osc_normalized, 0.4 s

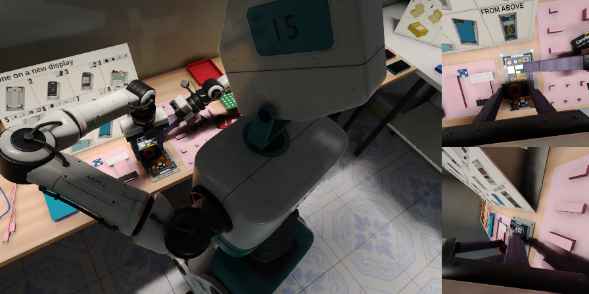R 438 40 854, 18 84 -52, -10 -51 -86, 0. L 392 95 868, 1 -1 -100, -21 -98 1, 68. Base. Camera -91 364 1665, 35 -47 -81, -69 -71 12

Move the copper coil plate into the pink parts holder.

[0.000, 0.000, 0.000, 0.000, 0.000, 0.000, 1.00, 0.120, 0.526, 0.009, 0.012, 0.005, -0.001, 0.11, 0.000, 0.000, 0.000]
